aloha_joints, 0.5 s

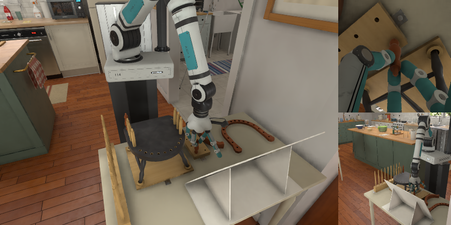R joints -36 41 115 0 24 113, 435 275 93, 0 0 -100, 22 -97 0, 11, tips 0 -13 146, 112 -36 130, 9 11 147, -8 11 147, -112 -37 130. Torso joints 712. Base. Camera 996 66 662, -81 12 -58, 15 99 0
[-0.632, 0.719, 2.000, -0.001, 0.419, 1.977, 0.07, 0.000, -0.013, 0.146, 0.112, -0.036, 0.130, 0.009, 0.011, 0.147, -0.008, 0.011, 0.147, -0.112, -0.037, 0.130, 0.712, 0.000, 0.000, 0.000]

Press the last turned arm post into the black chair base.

[-0.633, 0.705, 2.005, -0.001, 0.427, 1.979, 0.05, 0.000, 0.013, 0.127, 0.100, -0.033, 0.140, -0.006, -0.009, 0.129, 0.008, -0.010, 0.129, -0.101, -0.033, 0.139, 0.712, 0.000, 0.000, 0.000]
